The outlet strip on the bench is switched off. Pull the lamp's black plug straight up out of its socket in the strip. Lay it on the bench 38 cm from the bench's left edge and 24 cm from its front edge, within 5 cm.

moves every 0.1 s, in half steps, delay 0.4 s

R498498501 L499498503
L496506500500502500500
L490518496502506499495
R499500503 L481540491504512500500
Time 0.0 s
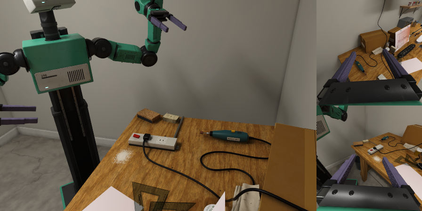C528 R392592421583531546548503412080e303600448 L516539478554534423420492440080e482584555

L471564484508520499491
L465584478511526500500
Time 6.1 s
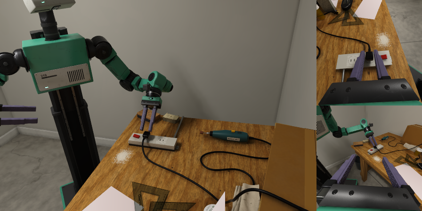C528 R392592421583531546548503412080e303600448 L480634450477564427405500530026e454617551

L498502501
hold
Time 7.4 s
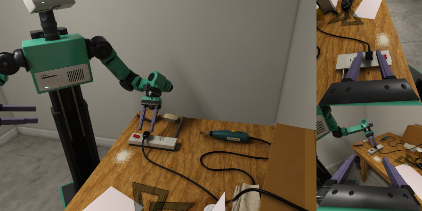C528 R392592421583531546548503412080e303600448 L480634450477564427405500530044e454617551

hold
L498502501502502499500
L499508498506502498500
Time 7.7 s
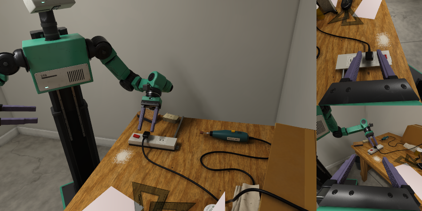C528 R392592421583531546548503412080e303600448 L479634451477564427405500530044e454617551

L499516498511504495500
L499520498515504494500
L499518498513504495500
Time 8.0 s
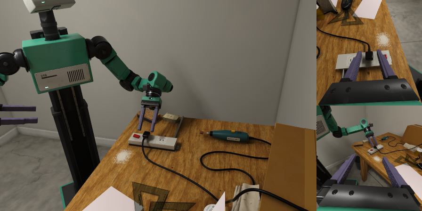C528 R392592421583531546548503412080e303600448 L479635450477565427405500530044e454617551

L500512500508504499500
L500504500504502498500
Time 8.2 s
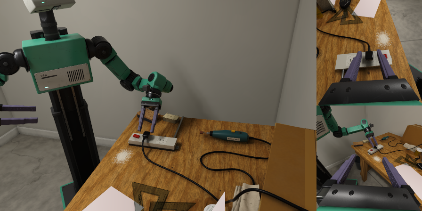C528 R392592421583531546548503412080e303600448 L479636450477568430405500532044e456616550

L499500503
hold
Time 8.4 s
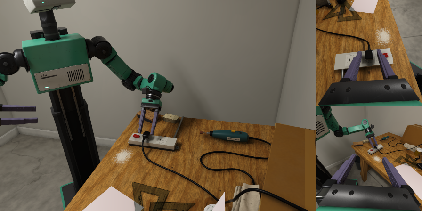C528 R392592421583531546548503412080e303600448 L479639450477572434406500533044e458615549

L499498503500500500460
L498498501500500500460
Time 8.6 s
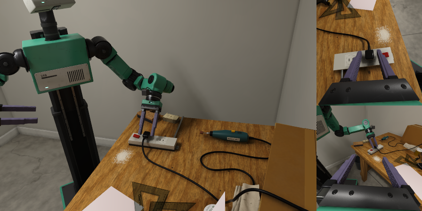C528 R392592421583531546548503412080e303600448 L480640449477573436406500534044e459615548

L500498500500500500460
L500498500500500500490
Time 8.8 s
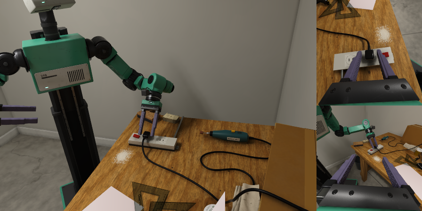C528 R392592421583531546548503412080e303600448 L479639450477573436406501534044e459615549

L501498502498500501490
L501498502498500501490
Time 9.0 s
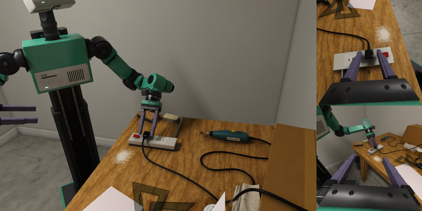C528 R392592421583531546548503412080e303600448 L479639450477573436406500534025e459615549

hold
hold
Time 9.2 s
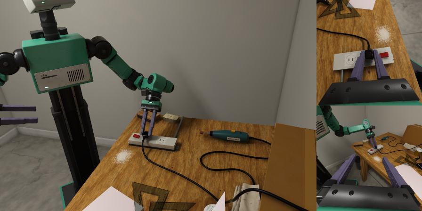C528 R392592421583531546548503412080e303600448 L479639450477573436406500534025e459615548

hold
hold
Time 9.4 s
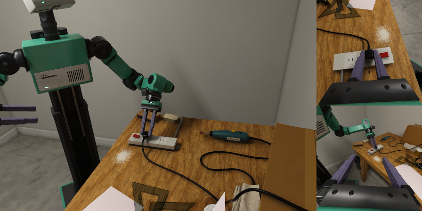C528 R392592421583531546548503412080e303600448 L479639450477573435406500534025e459615549

L500494500
L500488500
L499482503
L499480503
L499482503
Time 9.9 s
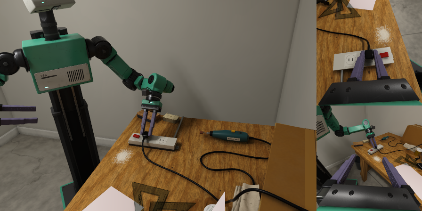C528 R392592421583531546548503412080e303600448 L479639450477573436406500534025e459615548

L498484501500500500500
L498490501
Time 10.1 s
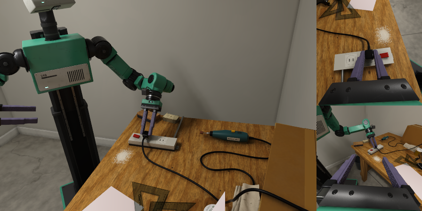C528 R392592421583531546548503412080e303600448 L480638449477573435406500534025e460615548

hold
L499498503
